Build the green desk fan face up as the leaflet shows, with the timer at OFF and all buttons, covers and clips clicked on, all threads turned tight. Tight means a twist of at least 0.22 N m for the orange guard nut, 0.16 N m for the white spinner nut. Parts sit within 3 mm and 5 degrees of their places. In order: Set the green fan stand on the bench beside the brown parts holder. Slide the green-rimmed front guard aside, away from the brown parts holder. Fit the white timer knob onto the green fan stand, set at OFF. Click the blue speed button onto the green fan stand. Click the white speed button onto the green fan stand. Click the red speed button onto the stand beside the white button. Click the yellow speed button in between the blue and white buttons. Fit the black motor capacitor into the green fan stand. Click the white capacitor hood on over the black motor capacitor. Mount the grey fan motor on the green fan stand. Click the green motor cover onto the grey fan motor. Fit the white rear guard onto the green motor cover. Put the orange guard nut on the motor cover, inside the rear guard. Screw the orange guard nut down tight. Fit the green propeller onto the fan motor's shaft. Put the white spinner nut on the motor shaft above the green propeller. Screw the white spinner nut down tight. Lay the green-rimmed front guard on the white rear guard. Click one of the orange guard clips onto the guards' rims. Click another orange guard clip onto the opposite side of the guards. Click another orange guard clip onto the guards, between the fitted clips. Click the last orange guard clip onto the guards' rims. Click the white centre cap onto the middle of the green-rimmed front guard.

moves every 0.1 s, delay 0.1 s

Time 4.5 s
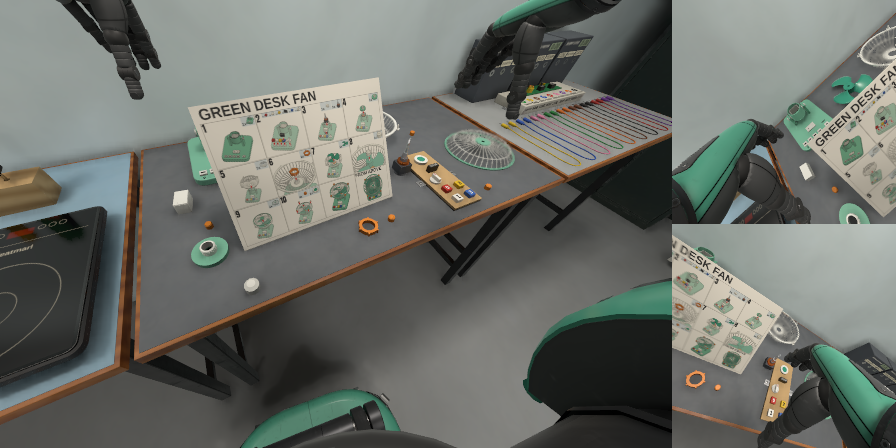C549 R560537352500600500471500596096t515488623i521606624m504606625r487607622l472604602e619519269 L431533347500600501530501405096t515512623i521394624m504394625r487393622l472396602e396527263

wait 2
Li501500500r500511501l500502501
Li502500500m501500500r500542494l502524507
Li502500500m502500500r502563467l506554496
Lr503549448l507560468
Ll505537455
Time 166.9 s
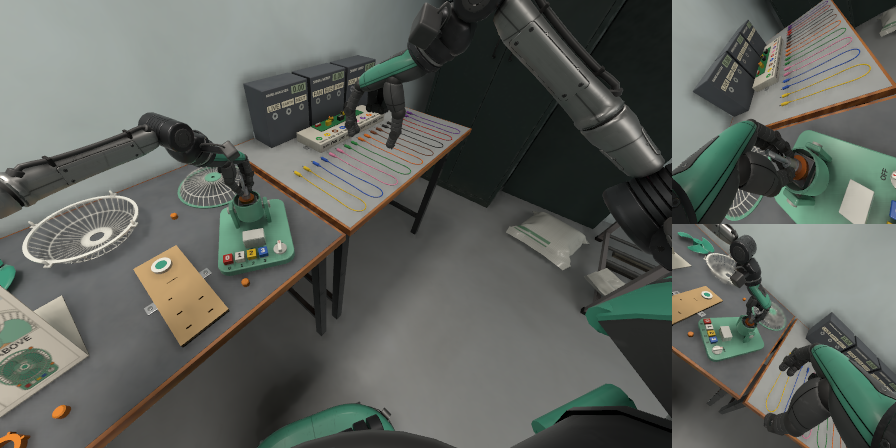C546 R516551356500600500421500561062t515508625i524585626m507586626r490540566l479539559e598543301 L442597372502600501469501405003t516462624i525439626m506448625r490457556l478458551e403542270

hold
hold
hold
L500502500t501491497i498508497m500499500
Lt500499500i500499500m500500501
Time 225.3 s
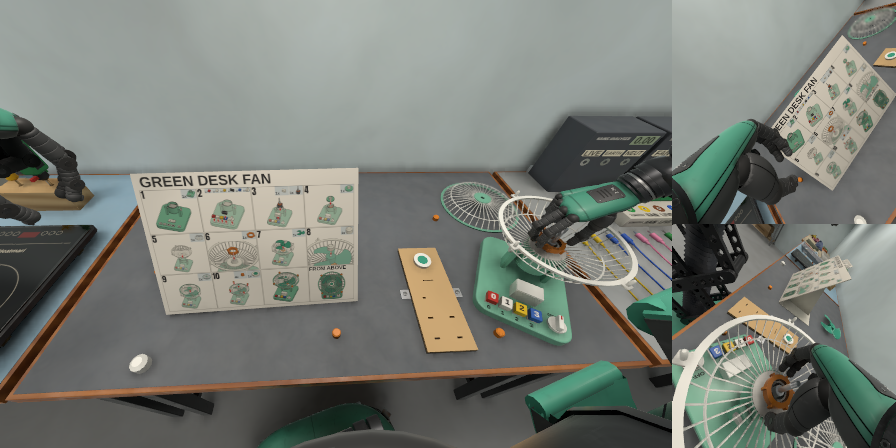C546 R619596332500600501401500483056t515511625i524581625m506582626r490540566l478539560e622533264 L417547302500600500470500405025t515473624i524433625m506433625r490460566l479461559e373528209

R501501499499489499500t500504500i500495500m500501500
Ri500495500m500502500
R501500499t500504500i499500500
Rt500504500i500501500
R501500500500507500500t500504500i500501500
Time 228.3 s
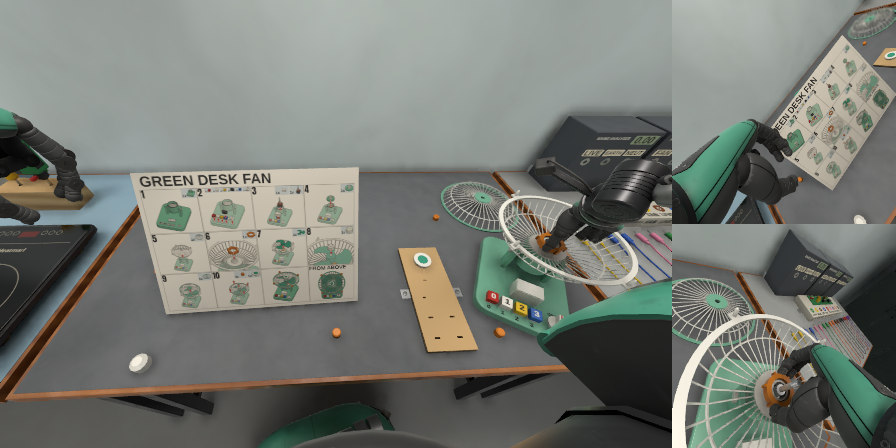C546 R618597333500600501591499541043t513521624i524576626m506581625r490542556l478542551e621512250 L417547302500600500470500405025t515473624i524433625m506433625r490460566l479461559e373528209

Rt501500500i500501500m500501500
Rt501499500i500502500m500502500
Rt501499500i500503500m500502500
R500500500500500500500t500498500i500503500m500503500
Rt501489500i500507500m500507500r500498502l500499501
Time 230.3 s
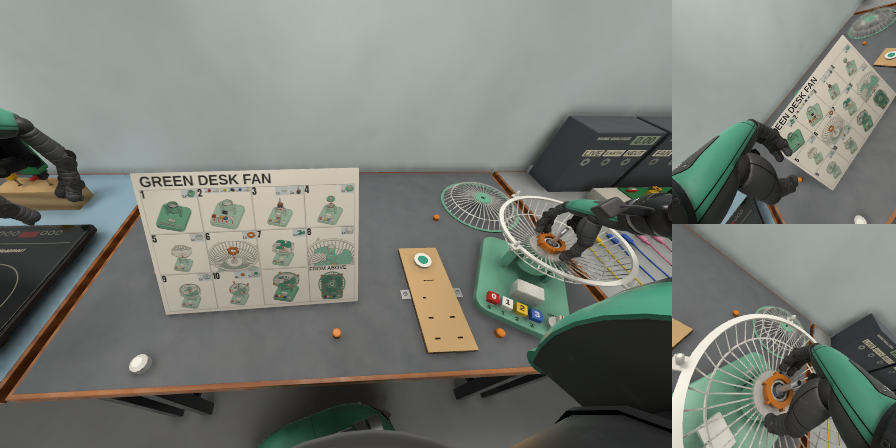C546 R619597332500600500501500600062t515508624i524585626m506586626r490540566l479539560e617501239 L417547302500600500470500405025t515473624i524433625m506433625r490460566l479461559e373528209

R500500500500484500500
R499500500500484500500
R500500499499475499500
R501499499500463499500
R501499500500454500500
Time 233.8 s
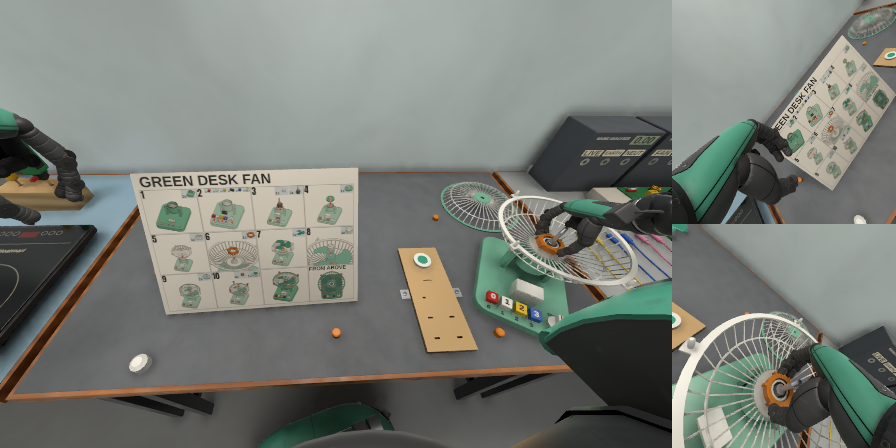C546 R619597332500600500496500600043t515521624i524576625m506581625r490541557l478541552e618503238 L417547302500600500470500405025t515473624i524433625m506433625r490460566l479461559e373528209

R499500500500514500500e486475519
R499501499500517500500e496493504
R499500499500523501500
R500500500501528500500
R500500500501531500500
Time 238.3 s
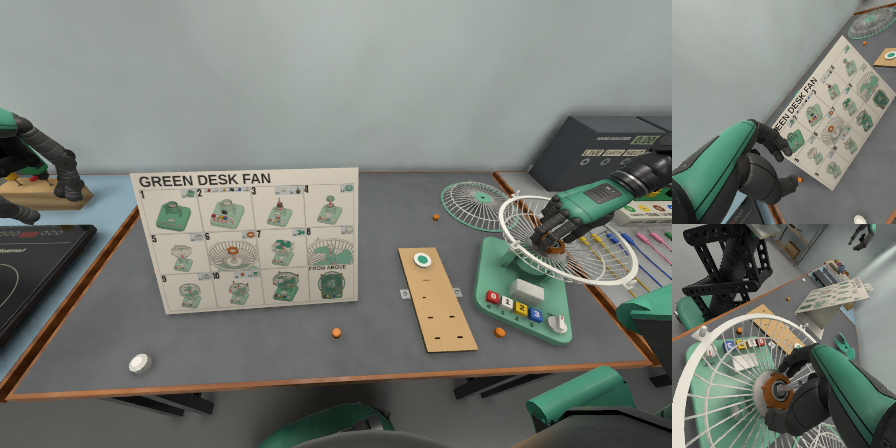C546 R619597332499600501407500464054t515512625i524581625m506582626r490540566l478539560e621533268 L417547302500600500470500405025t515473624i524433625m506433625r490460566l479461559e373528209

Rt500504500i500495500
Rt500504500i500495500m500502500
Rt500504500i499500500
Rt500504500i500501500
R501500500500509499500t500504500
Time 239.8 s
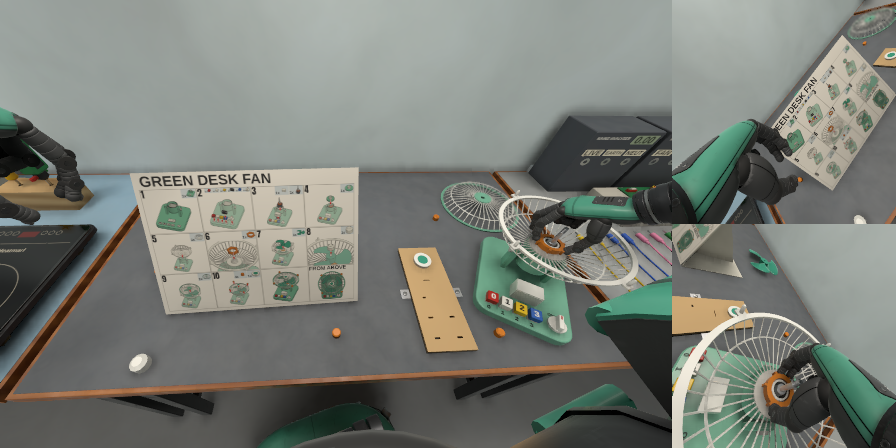C546 R619598332501600499451501587043t515520624i524575625m506581625r490540560l479539554e622517235 L417547302500600500470500405025t515473624i524433625m506433625r490460566l479461559e373528209

R499499499501530500500
R499499500501518500500r500501498l500501499
R499500500501512500500
R500500500500511500500e492480510
R500499499500511500500r499501499l500501499
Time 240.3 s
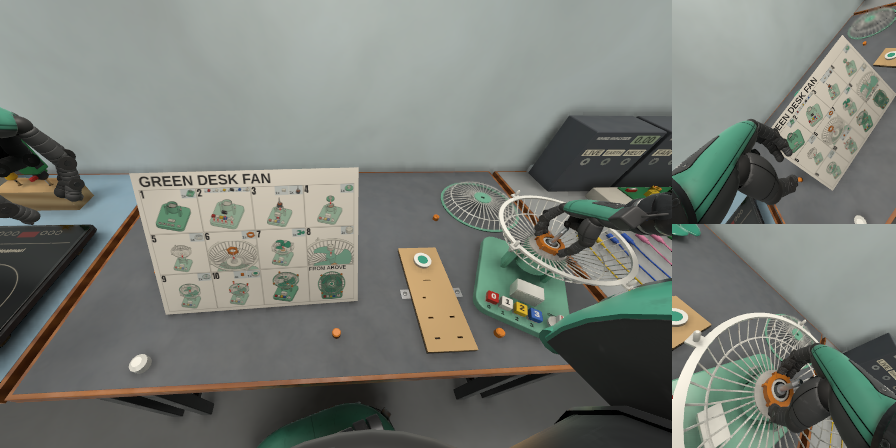C546 R619598332501600500489500599043t515520624i524575625m506581625r490541557l479540552e618504238 L417547302500600500470500405025t515473624i524433625m506433625r490460566l479461559e373528209

R500500500500511500500e490478514
R501499500501511500500
R500500499500511500500e480469528
R498501499499510501500e489484515
R498500499500514501500
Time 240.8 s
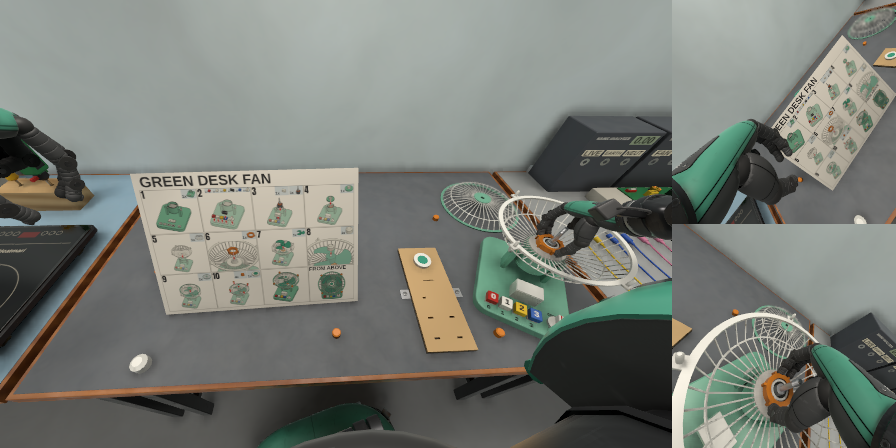C546 R619598332501600500510500599042t515520624i524576625m506581625r490542556l478541551e610490249 L417547302500600500470500405025t515473624i524433625m506433625r490460566l479461559e373528209

R500500499501522501500e519529473
R500500500501529500500
R500500500500532499500
R499500501500539500500
R499500501500547500500
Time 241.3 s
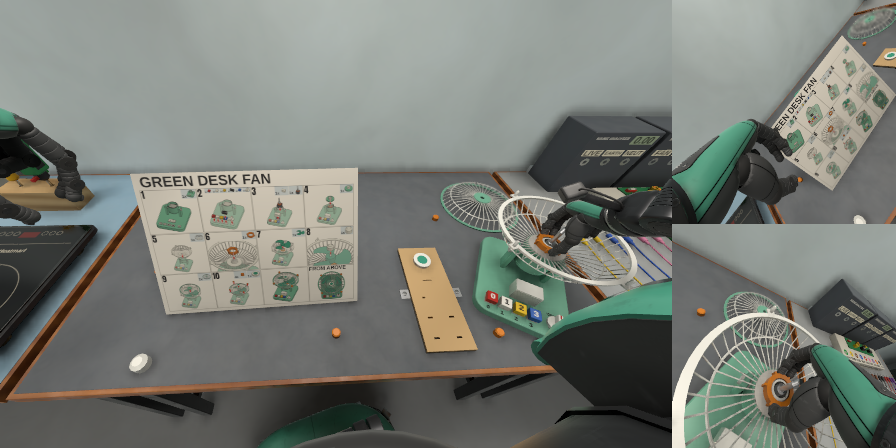C546 R618598332500600500552500585043t515521624i524576625m506581625r490542556l478541551e618503242 L417547302500600501470500405025t515473624i524433625m506433625r490460566l479461559e373528210

R500500501500552500500
R500500501500549500500t502512498i499493499m500493499r500501500l500501500
R499500500500532500500t501504500i500498500m500498500l500501500
R499500500500513500500t500500499i500501500m500501500r500499500l500499500
Rt500499500i500502500m500501500r500499500l500499500
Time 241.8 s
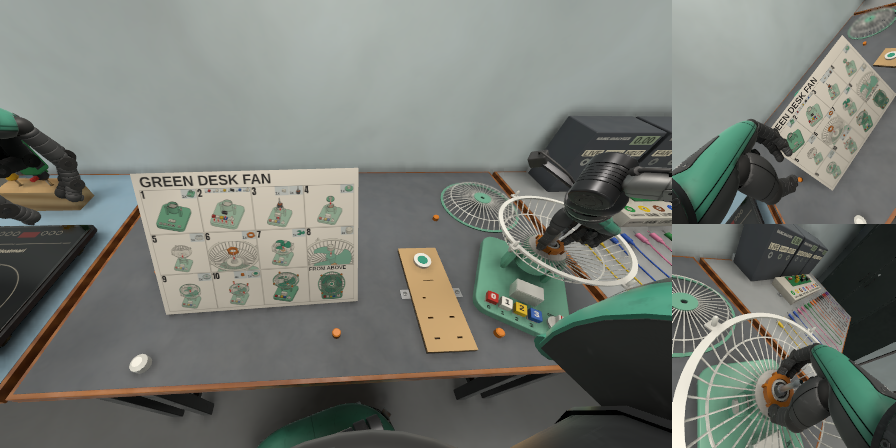C546 R618598333500600501595499530043t515520624i524575625m506581625r490543556l478542551e621513252 L417547302500600500470500405025t515473624i524433625m506433625r490460566l479461559e373528209

Rt501499500i500502500m500502500
Rt501498500i500502500m500502500
Rt501493500i500505500m500506500r500500501l501500501
Rt501488500i500507500m500507500r500498503l501498503
R500499500t500492500i499506500m500503500r500499505l501499505
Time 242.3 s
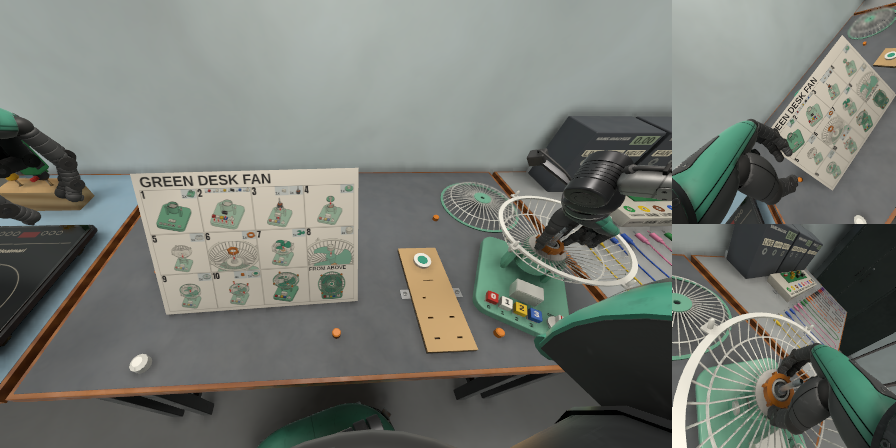C546 R618598333500600501596499528051t515516624i524580625m506585625r490541556l478541551e621513253 L417547302500600500470500405025t515473624i524433625m506433625r490460566l479461559e373528209

Rm500499500
R501499500500489500500m500497500r500500503l501500502
R501500500500469500500m500497500r500500502l500500502
R500500499500454499500r500500502
R499499498500449499500r500500502l500500502
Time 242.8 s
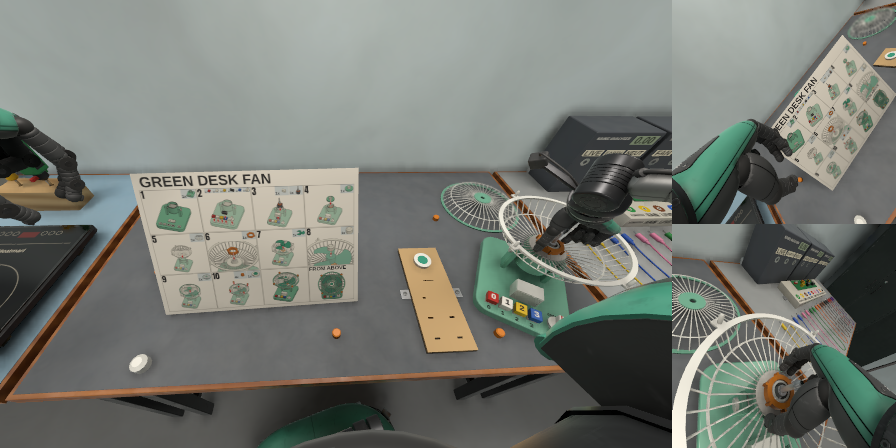C546 R618598333500600500584500554063t515508624i523585625m506586626r490540563l478539557e620507246 L417547302500600500470500405025t515473624i524433625m506433625r490460566l479461559e373528209

R500499498500452500500r500500502
R501500499500460500500r500500502l501500501
R500500499500466500500r500500502l501500501
R500500499500470501500
R501499500501478500500e469457542
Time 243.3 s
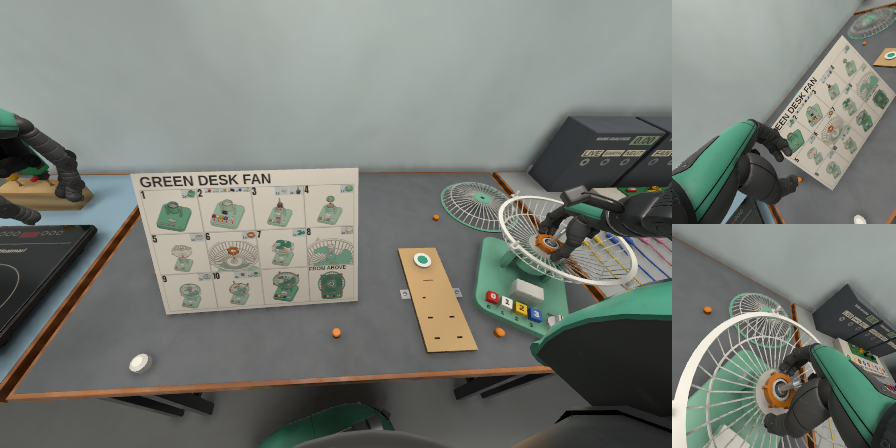C546 R618598332500600499525500597062t515508624i523585625m506585626r490540566l479539559e613494245 L417547302500600500470500405025t515473624i524433625m506433625r490460566l479461559e373528209

R502498501502486499500e461459554
R498500501500488500500
R500499503501489500500
R499501500500488501500
R501500499500489501500
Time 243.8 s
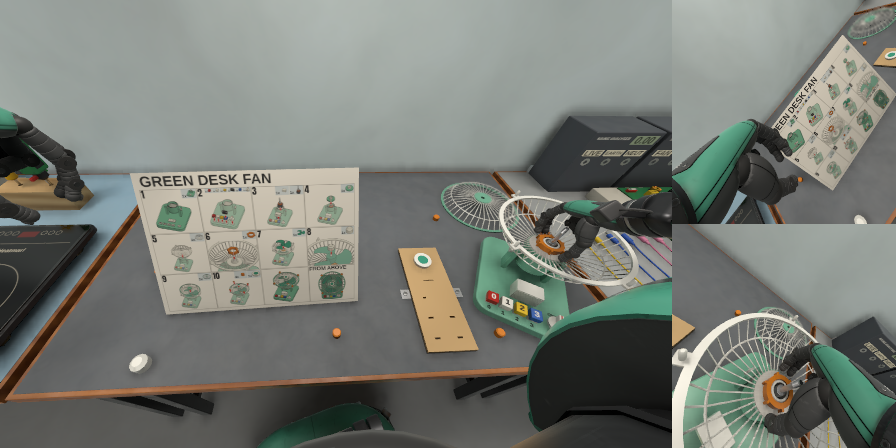C546 R619598332501600500501500600062t515508624i523585625m506585626r490540566l479539559e600482264 L417547302500600500470500405025t515473624i524433625m506433625r490460566l479461559e373528209

R501500499500489500500
R500500499500489500500
R500500500500485500500
R501500500500471500500e497508521
R501500500500457500500
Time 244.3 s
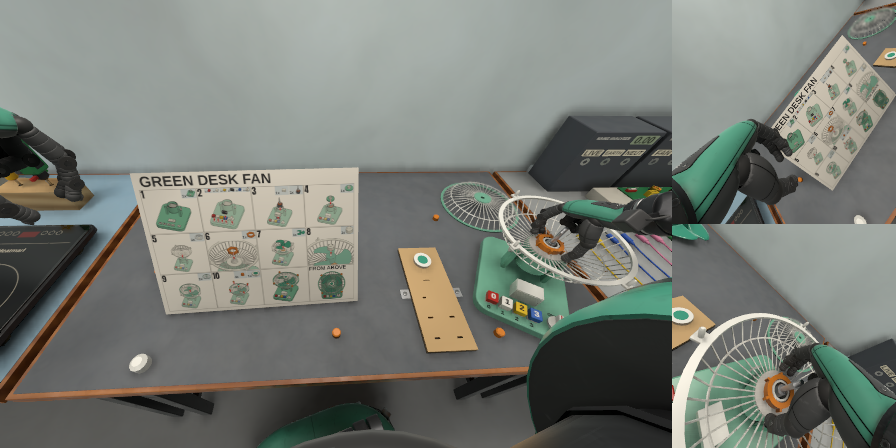C546 R619598332501600501479499598062t515508624i523585625m506585626r490540566l479539559e597482270 L417547302500600500470500405025t515473624i524433625m506433625r490460566l479461559e373528209

R501501500499449500500
R501501500499448500500
R501500499500448500500e508525520
R501499499500449500500
R500499500500449499500
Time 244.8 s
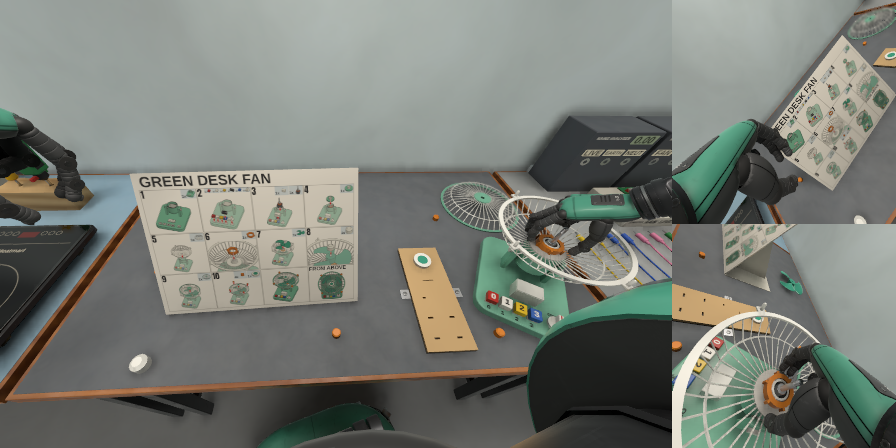C546 R619598332501600500412500547062t515508624i523585625m506585626r490540566l479539559e600493282 L417547302500600500470500405025t515473624i524433625m506433625r490460566l479461559e373528209

R500500501500454500500
R501500500500471500500e507516505
Re513509491
Re516506484
Re516507483
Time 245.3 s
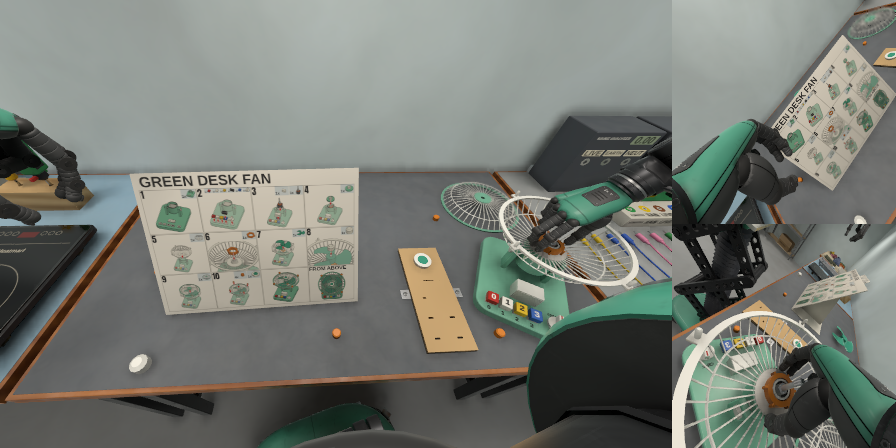C546 R620598332500600500401501486062t515508624i523585625m506585626r490540566l479539559e604502285 L417547302500600500470500405025t515473624i524433625m506433625r490460566l479461559e373528209

Re516509483
R499500501500491500500t500506500i500495500m500495500e513513490
R499499502500471500500
R500500501499465499500t500505500i500495500m500495500
R501500500499478499500t500504500i500495500m500500499
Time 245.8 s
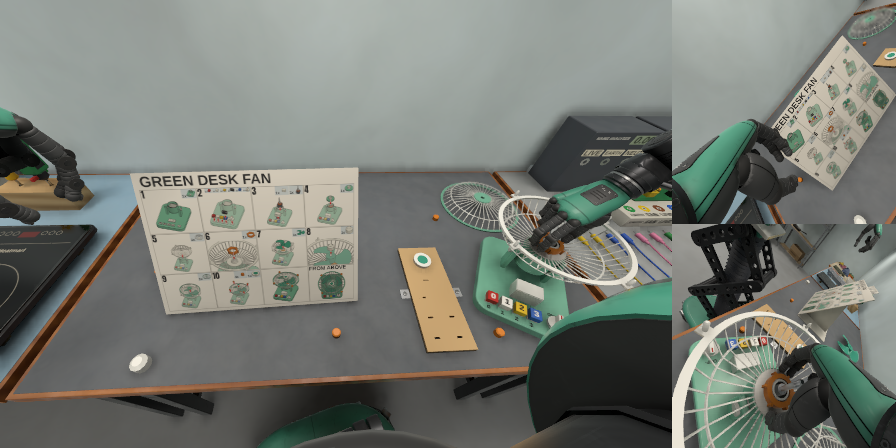C546 R619598332500600501405500469055t515512624i523582625m506582626r490540566l479539559e610507281 L417547302500600501470501405025t515473624i524433625m506433625r490460566l479461559e373528210

Rt500504500i500495500
Rt500504500i501500500m500501500
Rt500504500i500501500
Rt500504500
R500500500500509500500t500504500
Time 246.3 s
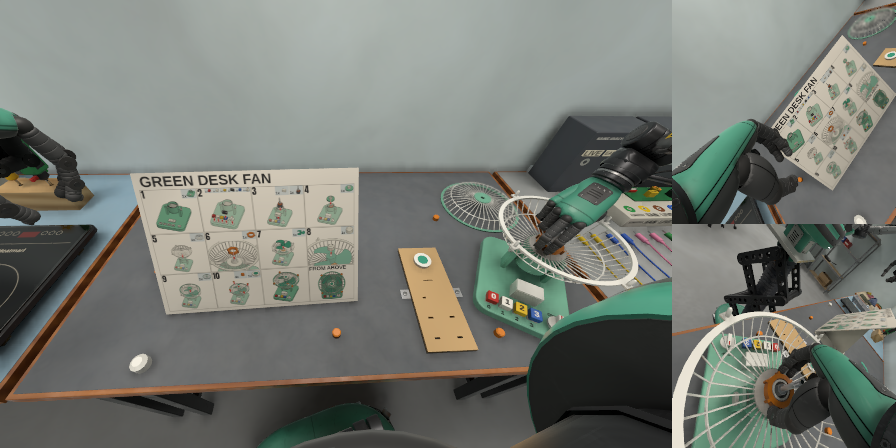C546 R620598332501600500413501451048t515518624i524580626m506582625r490540566l479539559e609509283 L417547302500600500470500405025t515473624i524433625m506433625r490460566l479461559e373528209

R499500500500529500500
R499500499501545501500t500503500i500497500m500497500
R499499499501551501500t501509498i500494499m500493498r500500497l500500498e501476477
R499499498500552501500t503516497i500492499m500490498
R499499499500552501500r500500497l501500497
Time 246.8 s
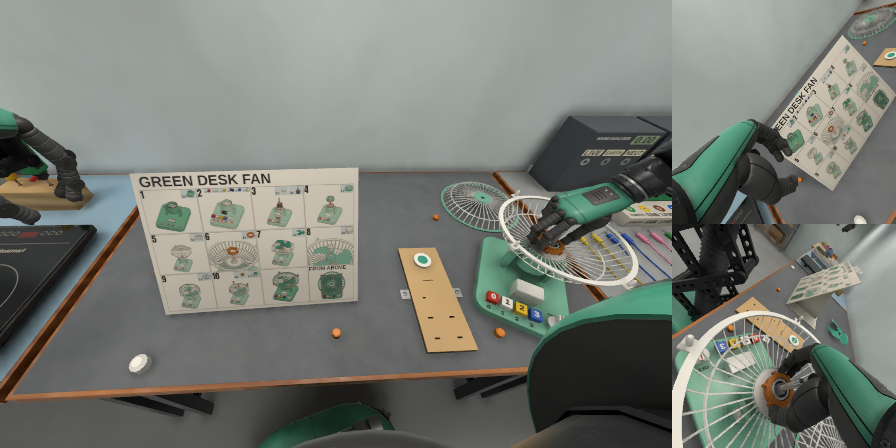C546 R619598332501600501400501503045t514520624i523578625m507581625r490540565l479539559e611503276 L417547302500600500470500405025t515473624i524433625m506433625r490460566l479461559e373528209

R499499499500552501500t503517496i499493499m499491498r500500497
R499499499500552501500t503518496i499493499l501501498
R498499499501552500500r500500497l500500498
R498499500501552500500l500500498
R498499500500552500500r500501497l500500498
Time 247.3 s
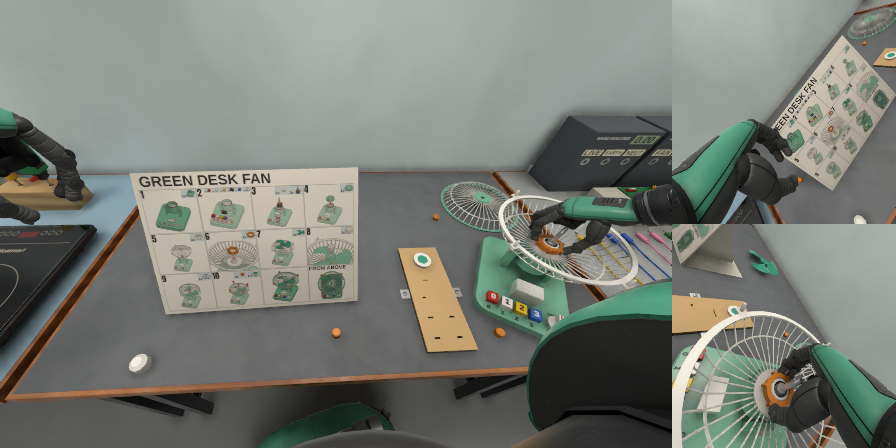C546 R619598332500600500443500582043t515521624i524577625m506580625r490540561l479540555e607490264 L417547302500600500470500405025t515473624i524433625m506433625r490460566l479461559e373528209

R498499501500552501500
R498499501501553500500r500501498l500501498
R498499500500552500500
R498499501500552501500t502517496r500501498
R498499502500552500500
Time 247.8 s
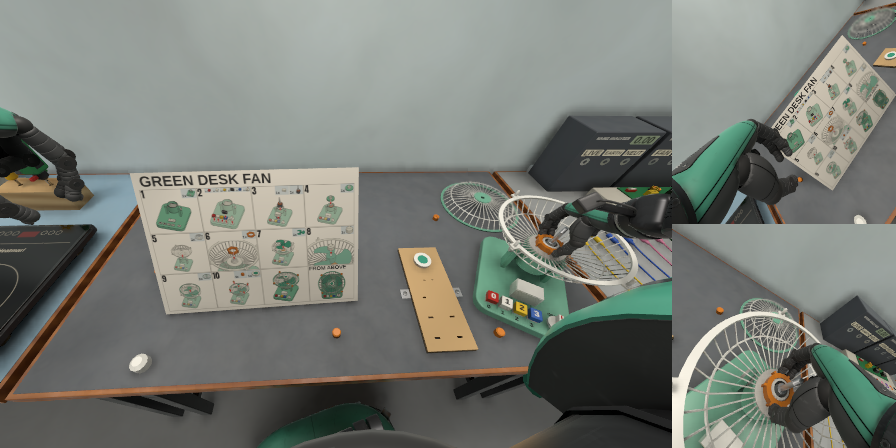C546 R619598332500600500533500595043t515521624i524577625m506580625r490541557l478541552e610490249 L417547302500600500470500405025t515473624i524433625m506433625r490460566l479461559e373528210

R498499502500552500500r499501499l500501499
R499499502500552500500
R499499502500542500500t501509499i499496500m500495500r500501500
R499499501500523499500t500501500i500499500m500499500r501500500l500499501
R500498501500508499500t500499500i500501500m500501500
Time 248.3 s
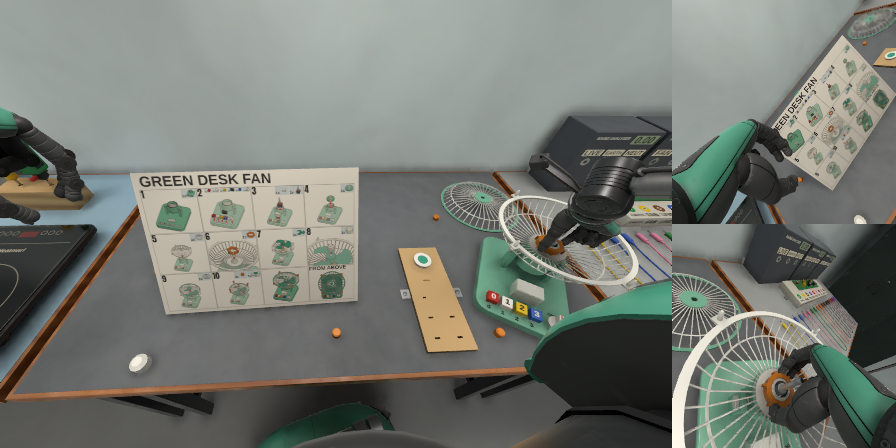C546 R618598332500600501595500531044t514520624i523577625m505581625r490542556l478542551e618504256 L417547302500600500470500405025t515473624i524433625m506433625r490460566l479461559e373528209

R500499501t501499500i500502500m500501500
Rt501498500i500502500m500502500
Rt501498500i500503500m500503500
Rt502490500i500506500m500507500r500498502l501500502
Rt502488500m500505500r499498506
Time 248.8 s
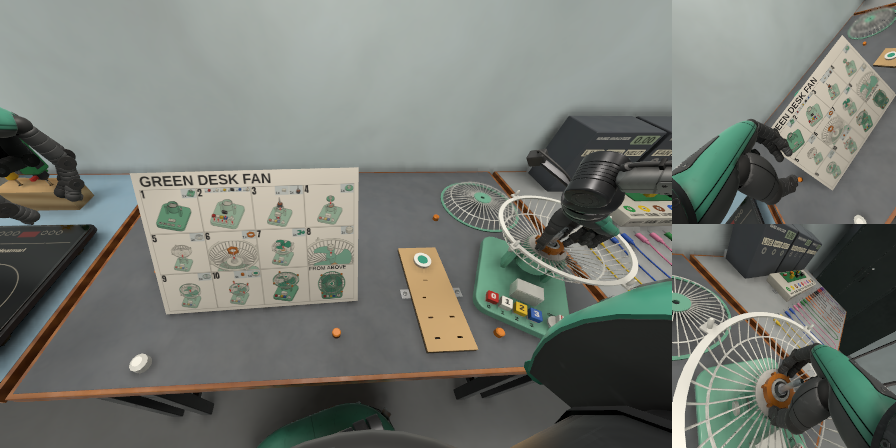C546 R618598333501600501596499528051t514517624i524581625m506584625r491542556l478541552e618505257 L417547302500600500470500405025t515473624i524433625m506433625r490460566l479461559e373528209

Rt501491500m501501500l501499505
Rt500498500m501498500l500499503
R500499500500492500500r500500502l500500503
R500499500500473500500m500498500r500500502l500500502
R500499499500456500500m500499500r500500502
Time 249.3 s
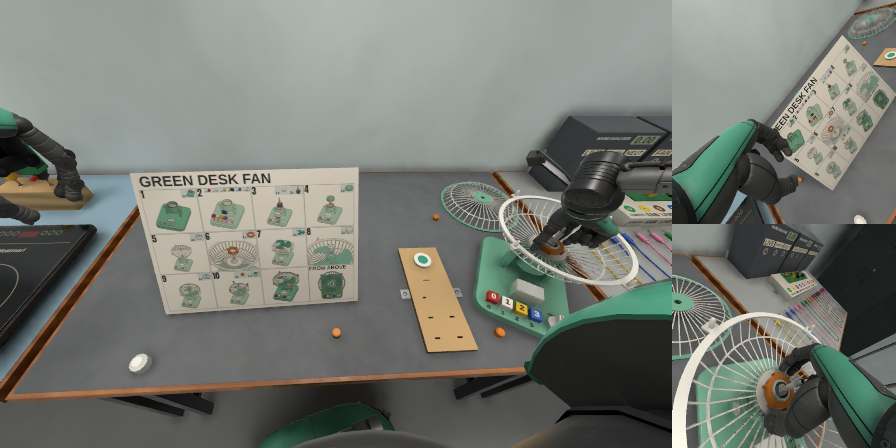C546 R618598333500600500593499536063t515508624i524585625m506586625r490540563l478540557e617502254 L417547302500600500470500405025t515473624i524433625m506433625r490460566l479461559e373528209

R500499498500448500500r500500502l500500501
R500499498500447499500r500500502l500500501
R501500498500447499500
R501500500500447500500
R502499501501447500500l501499501e473472542
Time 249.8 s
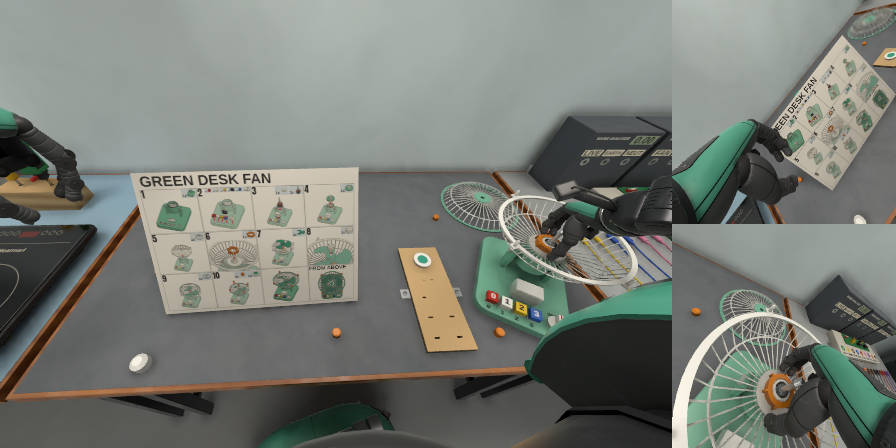C546 R618598332501600500537500593062t515508624i524585625m506585625r490540566l478540559e612492248 L417547302500600501470500405025t515473624i524433625m506433625r490460566l479461559e373528210

R500499502501446500500
R500500499500446500500
R501500499500447500500
R502500499499448500500
R501500500499447500500
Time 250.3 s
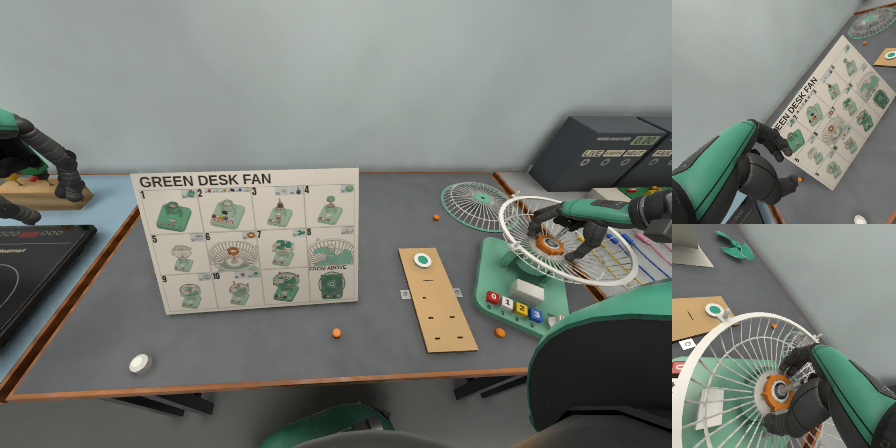C546 R619598332501600501438500579062t515508624i524585625m506585625r490540566l479539560e606490269 L417547302500600500470500405025t515473624i524433625m506433625r490460566l479461559e373528209

R501500500500447500500
R501500500500448500500
R501500500499448500500
R501500500499448499500t500505500i500495500m500495500e500526524
R501500500500448499500
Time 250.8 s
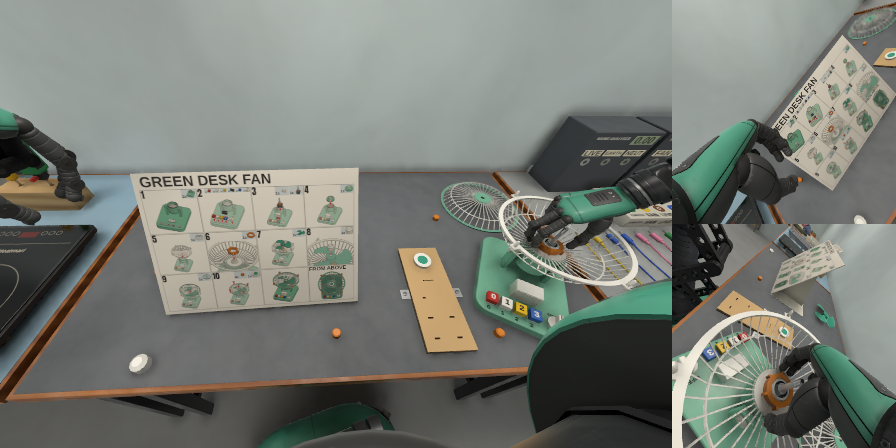C546 R619598332500600501400500504062t515508624i524585625m506585625r490540566l479539560e609502278 L417547302500600500470500405025t515473624i524433625m506433625r490460566l479461559e373528209

R500500500500456500500t500505500i500495500m500495500
R500499500499476500500t500505500i500495500m500501500
Ri500495500
R500500499500499500500t500504500i501500500m500502500
Rt500504500i500501500
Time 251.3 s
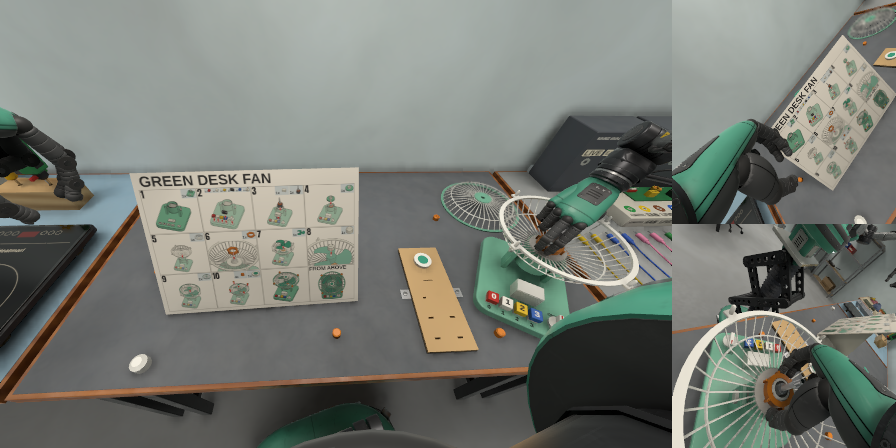C546 R620598332500600500415500448050t515516624i524578625m506583625r490540566l479539560e608509285 L417547302500600500470500405025t515473624i524433625m506433625r490460566l479461559e373528209

Rt500504500
R500500500500508500500t499504500
R500500500500528500500e504492489
R499500499500545500500t500503500i500498500m500498500
R499499499500552501500t501509498i500494499m500494499r500501498l500500498
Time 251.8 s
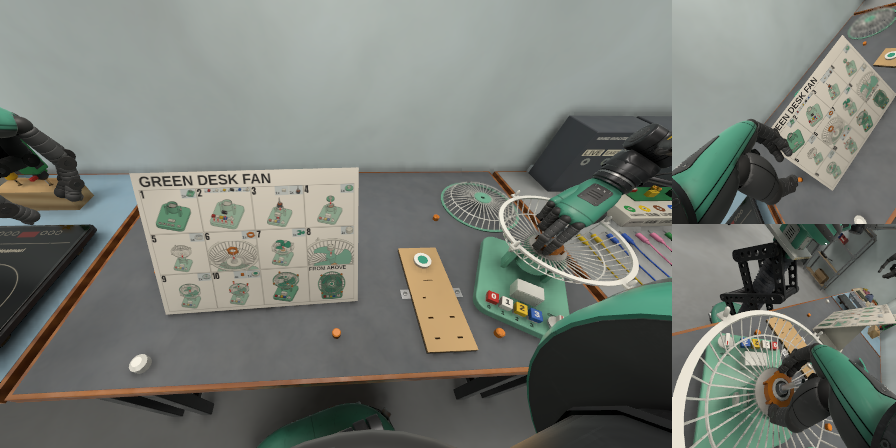C546 R620598332501600500408501462047t515520624i523580625m506583625r490540566l479539560e608507283 L417547302500600500470500405025t515473624i524433625m506433625r490460566l479461559e373528209

R499499499500553501500t503516497i499491499m500491498r500500497
R499499499500554501500r500500497l501500497e495471477
R499499499501554500500t503517496i499492499m500492498r500500497
R498499499501554500500t503518496m500492499r500500497l501501497
R498498499500554501500r500500497
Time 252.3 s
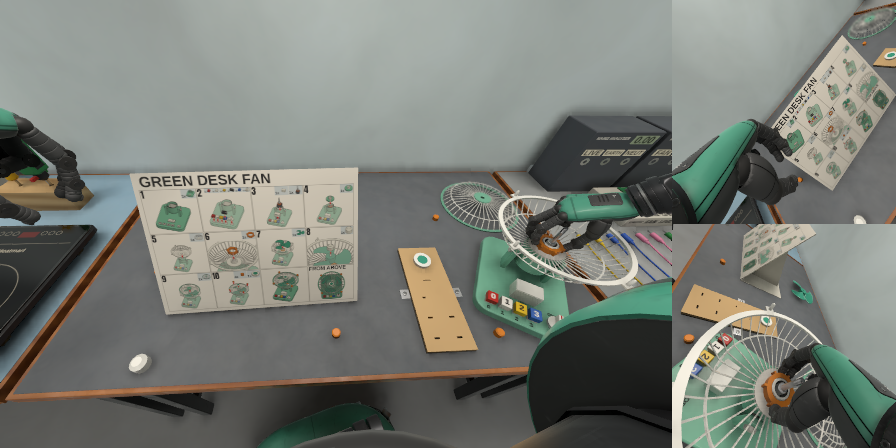C546 R619599332501600500420500560043t514521624i523577625m506581625r490540562l479539556e607492269 L417547302500600500470500405025t515473624i524433625m506433625r490460566l479461559e373528209

R498498500500554501500t502517496r500500497l500500498
R498499501501553500500r500501497l500500498
R498498501501553500500
R499498500500553501500
R499499500500553501500r500501498l500501498
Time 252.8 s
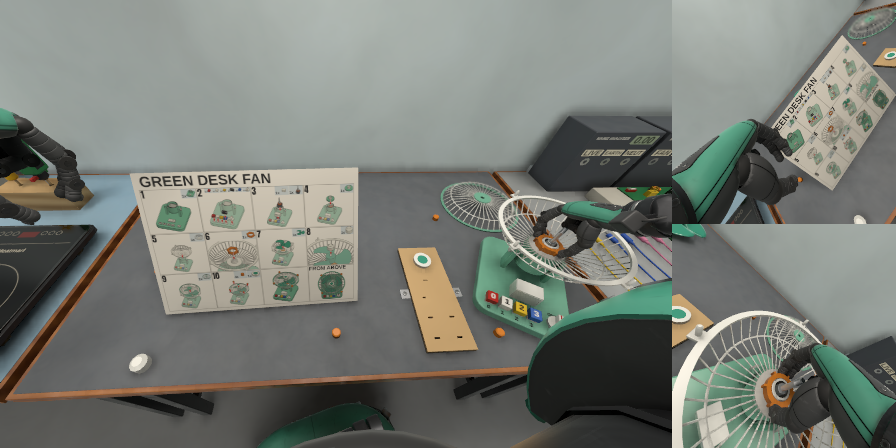C546 R619599332501600501494499600043t514520624i523576625m507580625r490541558l479540553e606486257 L417547302500600500470500405025t515473624i524433625m506433625r490460566l479461559e373528209

R498499500500552500500e525534473
R498498501500552500500
R499498502500546500500t502511498i500495499m500495499
R499498502500528499500t500503500i500499500m500499500l500500501
R499498501500511499500t500499500i500501500m500501500r500500501
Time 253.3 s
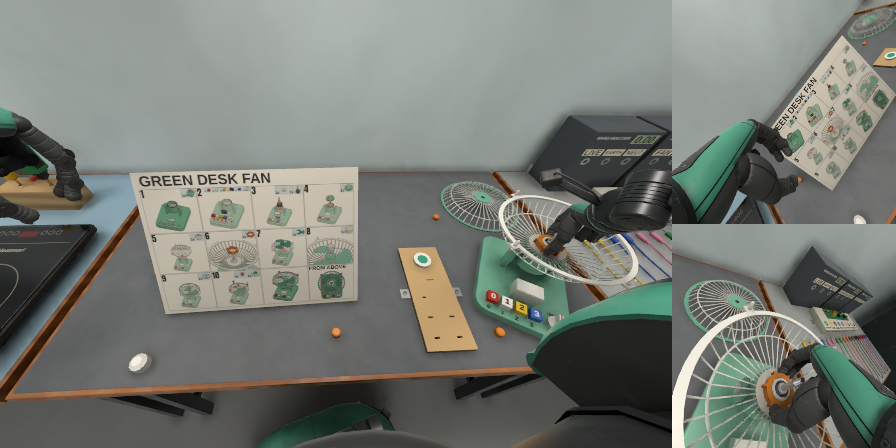C546 R618599332500600500578500563044t513520624i524577625m506581625r490541556l478541551e617501249 L417547302500600500470500405025t515473624i524433625m506433625r490460566l479461559e373528209

Rt501499500i500502500m500501500
Rt501498500i500502500m500502500
Rt501498500i500502500m500502500
Rt502491500i500506500m500506500r500500502l500500501
Rt502489500m500505500r500498503l501498503
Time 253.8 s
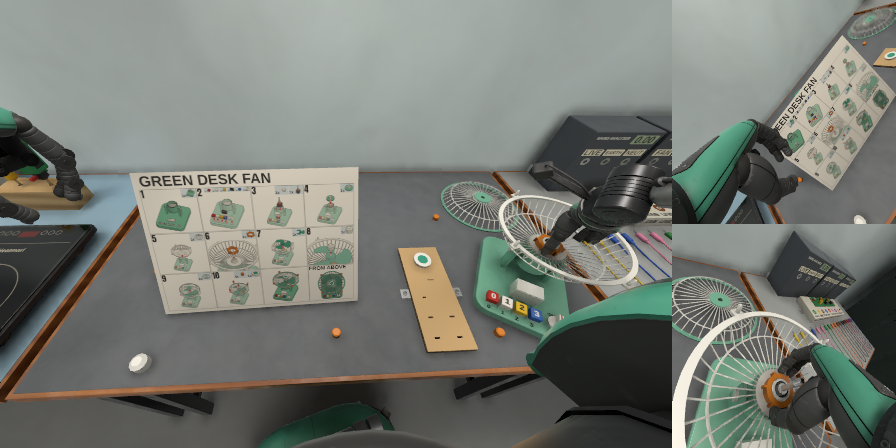C546 R618598332501600500581499559049t513517624i524579625m507583625r490541557l478541552e617501250 L417547302500600501470500405025t515473624i524433625m506433625r490460566l479461559e373528209

Rt502491500i500504500m500502500r500499506l501497503
R500500500500499500500t501497500m500498500l500499504
R500500500500482500500
R501500500500461500500t500501500r500500502l500501503
R501500498500453500500r500500502
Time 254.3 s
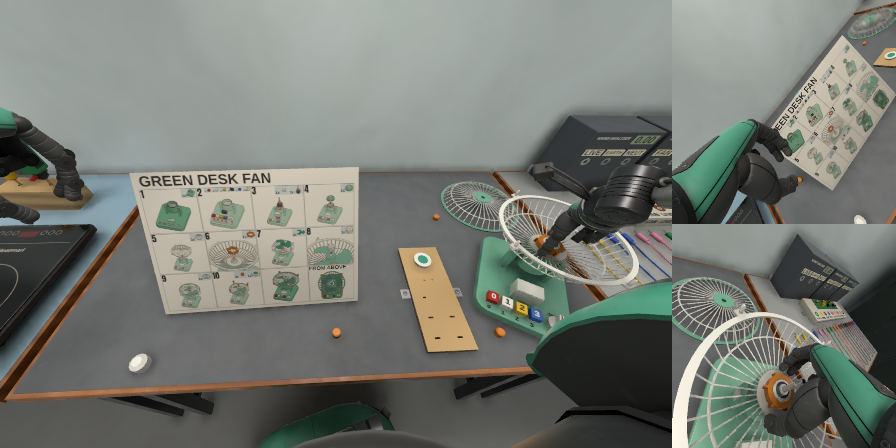C546 R618598333500600500570500572062t515508624i524585625m507586626r491540564l478539557e616498247 L417547302500600500470500405025t515473624i524433625m506433625r490460566l479461559e373528209

R501500497500455499500l501500502
R502500499500457499500
R502499501501458499500e473470540
R501499502501458500500e480483539
R500500500500456500500
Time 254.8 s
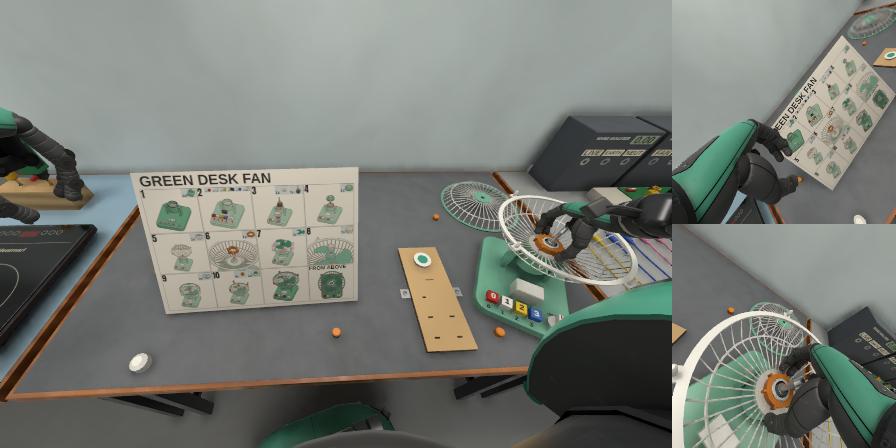C546 R619598332501600501505499600062t515508624i524585625m507586626r491540566l479539560e607487255 L417547302500600501470501405025t515473624i524433625m506433625r490460566l479461559e373528210

R501500498499451500500
R501500499500446500500
R501500499500445500500
R501501500499445500500t500506500i500495500m500495500
R501500500499445500500
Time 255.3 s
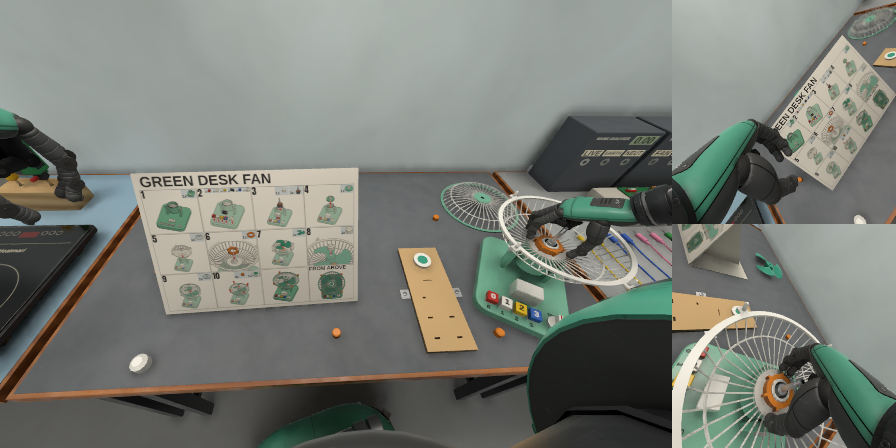C546 R619598332501600501425500566062t515508624i524585625m507586626r491540566l479539560e606492270 L417547302500600501470500405025t515473624i524433625m506433625r490460566l479461559e373528209

R501500500499455500500i500495500m500495500
R501500499500476500500t500504500i500495500m500495500
Rt500504500i500495500m500500499
Rt500504500i499500500
Rt500504500i500501500m500501500
